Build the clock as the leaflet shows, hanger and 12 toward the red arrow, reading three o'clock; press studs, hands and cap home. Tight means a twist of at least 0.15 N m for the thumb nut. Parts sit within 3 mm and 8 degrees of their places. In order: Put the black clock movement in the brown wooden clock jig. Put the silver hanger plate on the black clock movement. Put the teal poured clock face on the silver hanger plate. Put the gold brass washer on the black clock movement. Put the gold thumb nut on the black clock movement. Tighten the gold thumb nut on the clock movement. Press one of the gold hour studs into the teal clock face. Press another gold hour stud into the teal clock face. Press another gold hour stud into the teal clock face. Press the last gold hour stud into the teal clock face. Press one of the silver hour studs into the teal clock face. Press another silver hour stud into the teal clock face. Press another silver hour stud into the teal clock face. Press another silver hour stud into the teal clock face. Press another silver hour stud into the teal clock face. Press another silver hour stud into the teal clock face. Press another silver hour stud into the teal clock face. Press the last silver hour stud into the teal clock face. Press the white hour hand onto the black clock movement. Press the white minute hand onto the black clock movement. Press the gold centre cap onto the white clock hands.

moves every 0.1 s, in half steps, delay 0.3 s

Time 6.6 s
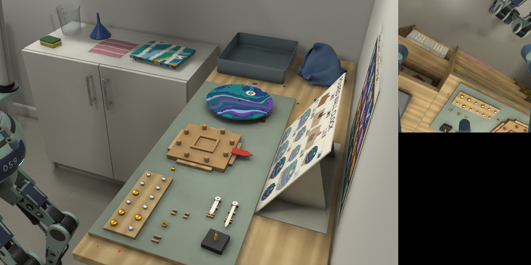C536 R381638422500600501534499594142t500418647i571541647m429541647e348554500

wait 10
B504501500
B515504499
B529508498
B542512498
B550514498
B556516498
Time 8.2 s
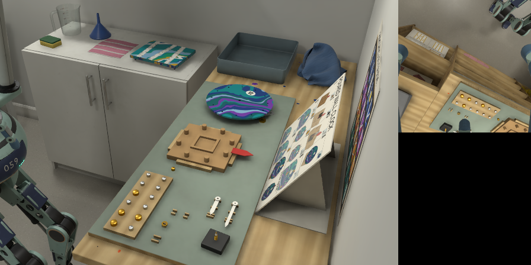C536 R384638422500600501534499594142t500418647i571541647m429541647e354554499

B556516497
B551514497
B542512498
B529508499
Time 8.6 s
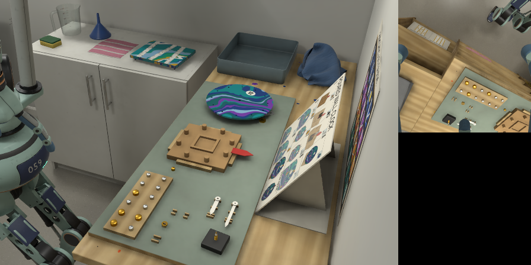C536 R404638420500600501535499594142t500418647i571541647m429541647e372554498

B516504499
hold
hold
hold
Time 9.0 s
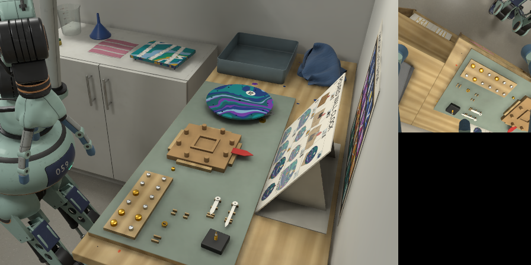C536 R425638418499600501535500594142t500418647i571541647m429541647e392554496

hold
hold
hold
hold
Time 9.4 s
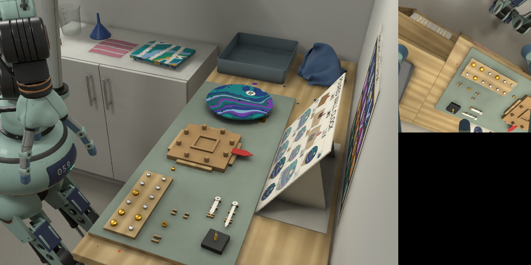C536 R424638418500600501535499593142t500418647i571541647m429541647e392554496

R511506500t500505500i495497500m505497500
R524514501500498500500t500512500i490494500m510494500
R533520501i490494500m510494500
R537522499t500510499i491495499m509495499
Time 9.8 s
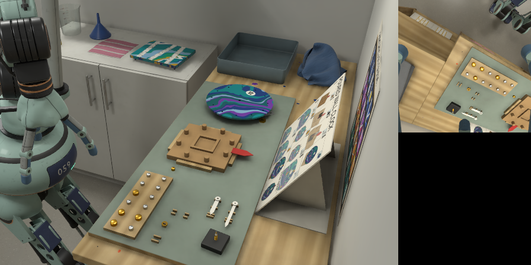C536 R424638418500600501536499593142t500418647i571541647m429541647e392554495

R540524499500498500500t500506500i491495500m509495500
R537524499t500505500i490495500m510495500
R538524501t500505500i490494500m510494500
R540522499499498499500t500507500i490494500m510494500
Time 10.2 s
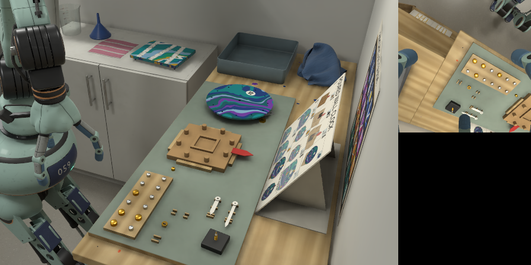C536 R432642418499600501534500594119t500432647i558534647m442534647e395556492

R540524499t500508500i490494500m510494500
R538524501501498499500t500508500i490494500m510494500
R538524501501498499500t500508500i490494496m510494496
R540524499499498499500t500508500i490494492m510494492
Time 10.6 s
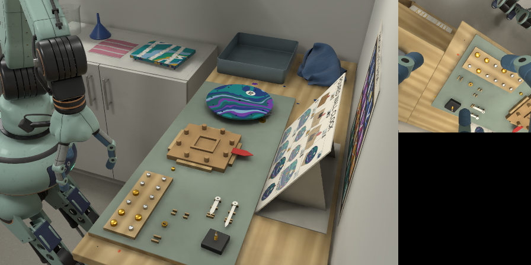C536 R440648418499600500533500594096t500439647i547527647m453527647e399558489

R538524501499498499500t500509500i489494487m511494487
R540524502t500510498i490494489m510494489
R540522499500498500500t500512493i490495493m510495493
R540524499t500512489i491495497m509495497
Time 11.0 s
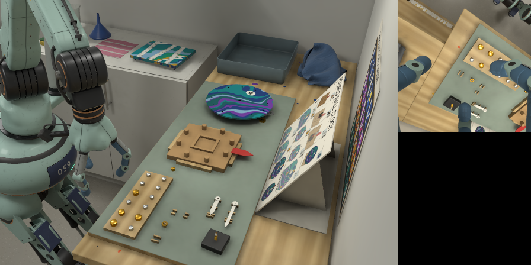C536 R449653418500600500532500595070t500449647i534519642m466519642e404560485

R537524499500498500500t500512488i495497499m505497499
R538522501t500511492i496498500m504498500
R538524501500498497500t500508496
R540524499t500506499
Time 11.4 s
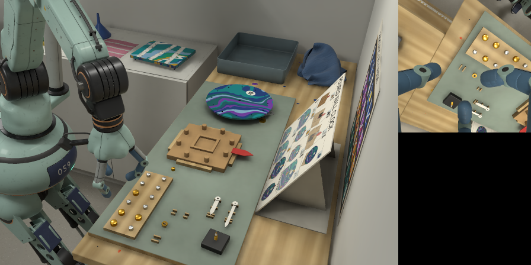C536 R457658418499600500530500595043t500464638i522513633m478513633e409564481

R537524499500498500500t500505500
R538522501t500496502i496497498m504497498
R538524501499498499500t500502500i500499500m500499500
R538524501499498499500i501500500m499500500
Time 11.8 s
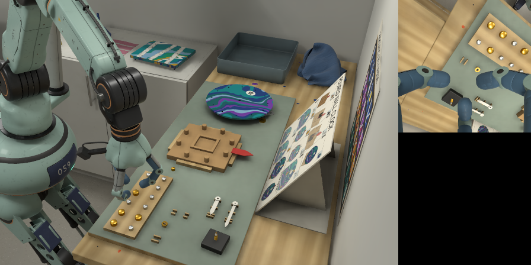C536 R466663418500600500529500596032t500474633i520512633m480512633e414568478

R538522501
R540524499500498500500
R540524499
R538524501
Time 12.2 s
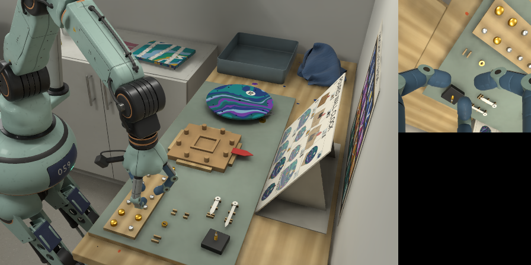C536 R474669418500600500528500596030t500476633i519511632m481511632e420572475

R538524501500498497500
R538524501
R537522499500498500500
R538524501500498500500
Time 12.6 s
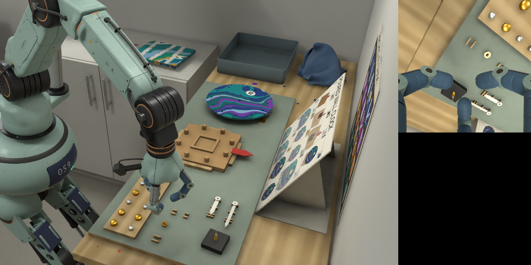C536 R482673418499600500527500596030t500476633i520511632m480511632e424577473

R538524501
R540524499499498499500
R540522499
R538524501500498500500
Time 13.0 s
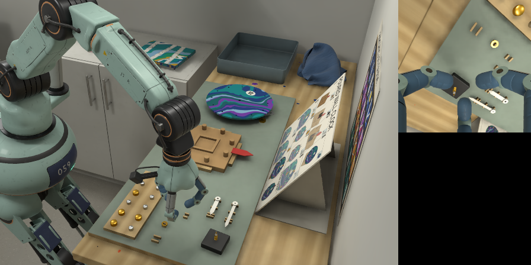C536 R491679418500600500525500597030t500476633i520511632m480511632e431584471

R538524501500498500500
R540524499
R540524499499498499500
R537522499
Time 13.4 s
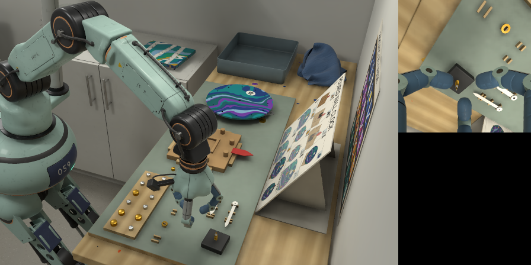C536 R500684418500600500524500597030t500476633i520511632m480511632e437592469

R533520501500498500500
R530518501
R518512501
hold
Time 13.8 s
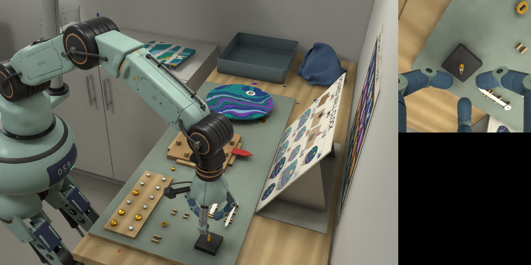C536 R508689418500600500523500597030t500476633i520511632m480511632e442600467

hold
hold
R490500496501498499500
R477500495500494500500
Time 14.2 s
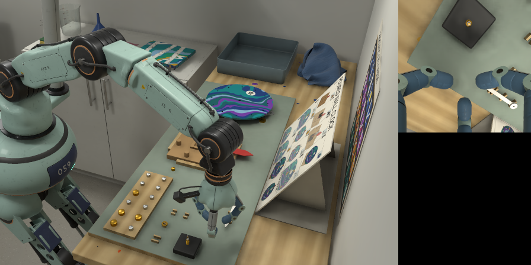C536 R511691418500600500522500598030t500476633i520511632m480511632e444603467

R463500492500492500500
R455498489500492500500
R449500489500492500500
R448500491500490500500
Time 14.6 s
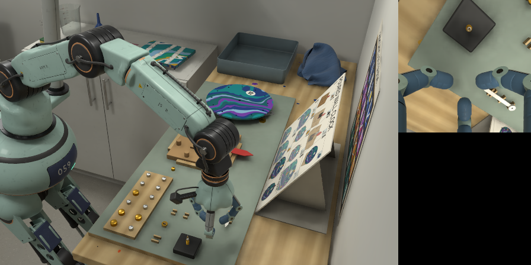C536 R508691418500600500519500598030t500476633i520511632m480511632e441599467

R456500491500492500500
R469500492500494500500
R484500496
hold
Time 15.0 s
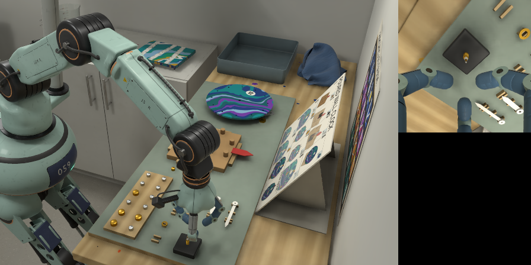C536 R497691415501600500513500599030t500476633i520511632m480511632e436592467

hold
R500510500
R500520497
R500530497500498500500
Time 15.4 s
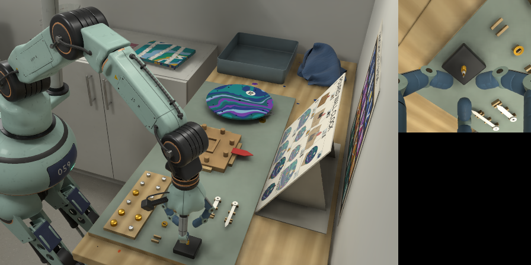C536 R494691415501600500511500599030t500476633i520511632m480511632e434591467

R501536499
R500536500
R500530500
R500524500
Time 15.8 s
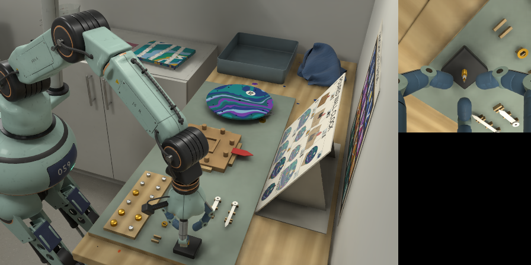C536 R494696414500600500510500600030t500476633i520511632m480511632e436594465

R500516500
R500510500
hold
R500500500
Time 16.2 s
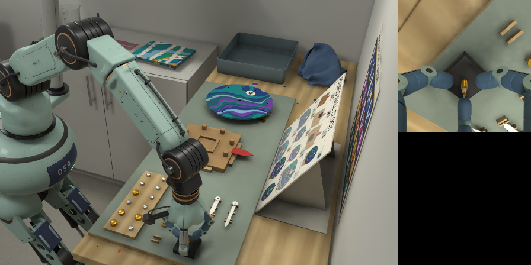C536 R494702414501600500510500600030t500476633i520511632m480511632e437596464

Rt500505500i496498500m504498500
hold
Rt500505500i496498500m504498500
Rt500504500i496498500m504498500
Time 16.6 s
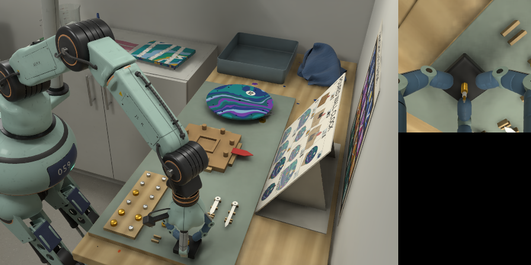C536 R494703414501600500510500599029t500477633i520511632m480511632e437597464

Rt500503500i496498500m504498500
Rt500504500i496498500m504498500
Rt500504500i496497500m504497500
Rt500504500i496497500m504497500
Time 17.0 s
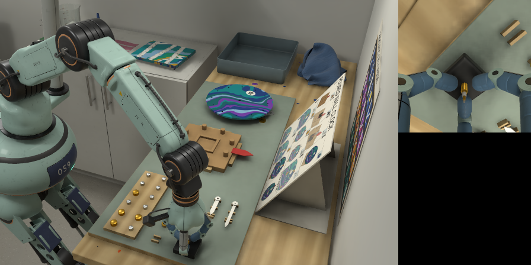C536 R494703414501600500510500599019t500483633i515509633m485509633e437597464

Rt500504500i496497500m504497500
Rt500505500i495498500m505498500
Rt500505500i495498500m505498500
Rt500500499i499500500m501500500
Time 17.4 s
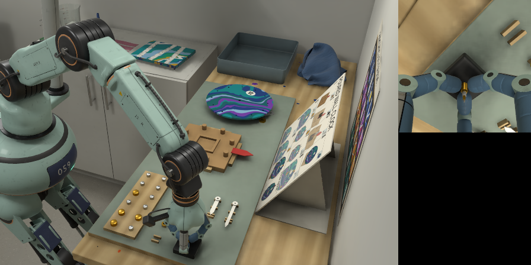C536 R494703414501600500510500599008t500488633i510506633m489506633e437597464

Rt500501498i497498497m503498497
Rt500504496i494496494m506496494
Rt500504497i495497495
Rm505497496
Ri495498497
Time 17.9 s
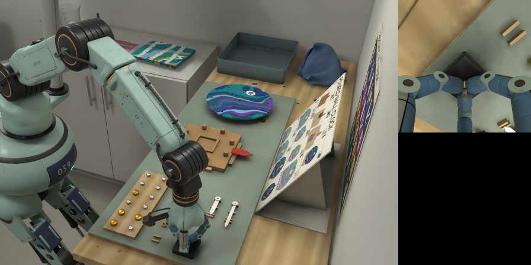C536 R494703414501600500510500599004t500489633i508505633m491505633e437597464

hold
hold
R500490500
R499478501
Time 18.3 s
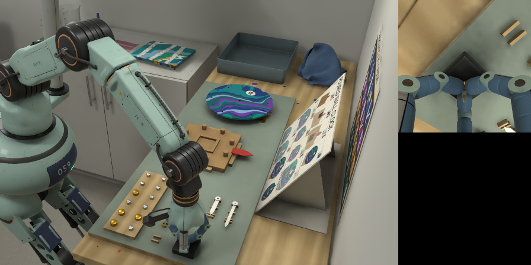C536 R494703414501600500510500599003t500490632i508504632m492505632e437597464

R500466508
R502458518
R505458541
R509464565
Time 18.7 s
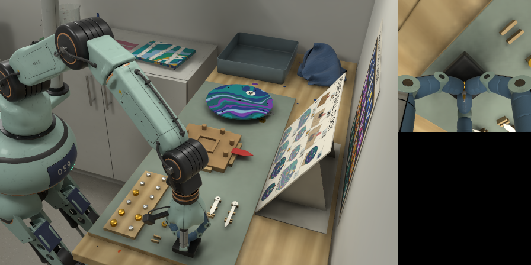C536 R494700415501600500510500599003t500490632i508504632m492505632e436594465

R513478587
R511490600
R510496605501500501500
R513498607
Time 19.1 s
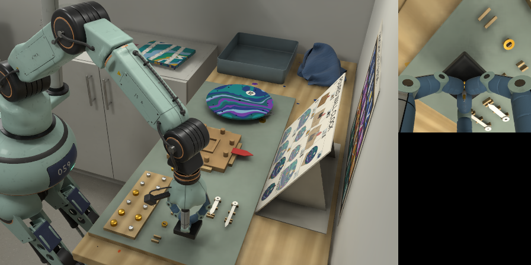C536 R495692423501600500510500599003t500490632i508504632m492505632e435588471

R514500606
R513500607
R512500606
R513500607
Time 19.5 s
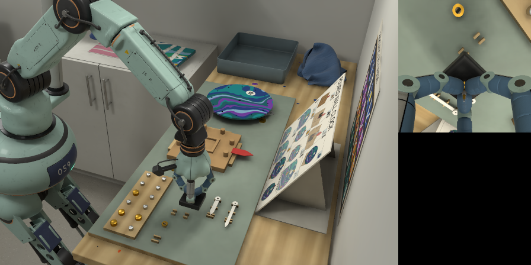C536 R498691449500600500510500599003t500490632i508505632m492505632e434579485

R514500606
R512500606
R512500606
R513498604
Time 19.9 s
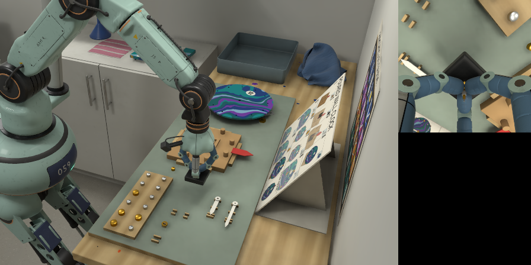C536 R501691472500600499510500599003t500490632i508505632m492505632e435576495

R513500602
R511500595
R508502580
R508504566i496497497
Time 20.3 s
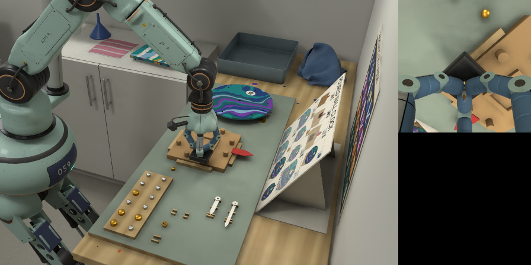C536 R503691492500600499510501599003t500490632i508505632m492505632e435575502

R506506551
R503508534
R502504516
R500502506
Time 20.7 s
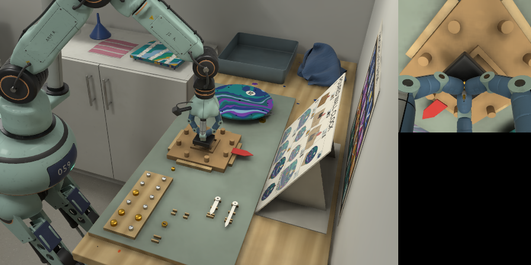C536 R506692512500600499510501599003t500490632i508504632m492505632e437576511

hold
hold
R503502500500502500500
R504506499
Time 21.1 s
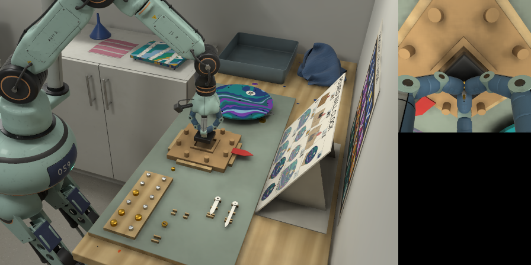C536 R506693515500600500510500599003t500490632i508504632m492505632e438576511

R504512499
R501516499
R500518500
R500518500
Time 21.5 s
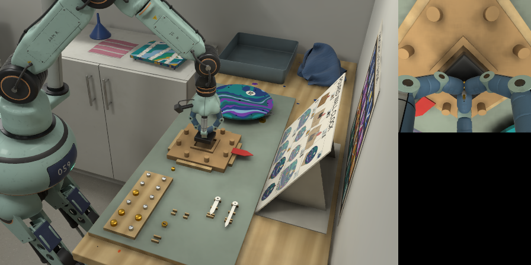C536 R506694515500600500511500599003t500490632i508504632m492505632e439577511

R500516500
R500514500
hold
hold
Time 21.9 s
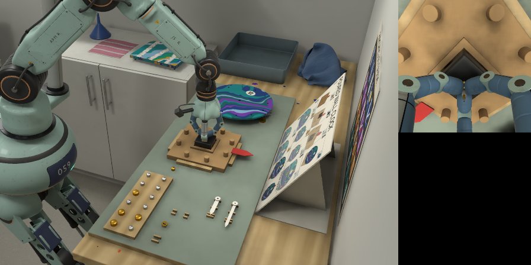C536 R507697515500600500511500599003t500490632i508504632m492505632e440578511

hold
Rt500502499i497498498m503497498
Rt500501499i499499499m501499499
Rt500499500i501501500m499501500
R500502500t500497500i503502500m497502500
Rt500495500i504503500m496503500
Rt500486501i512507500m489507500
Rt500489500i510506500m491506500
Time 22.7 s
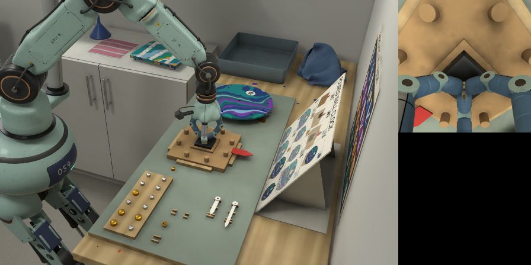C536 R507699515500600500511500599005t500489632i509505632m491505632e441579511

Rt500493500
Rt500499500i502502501m497501501
hold
hold
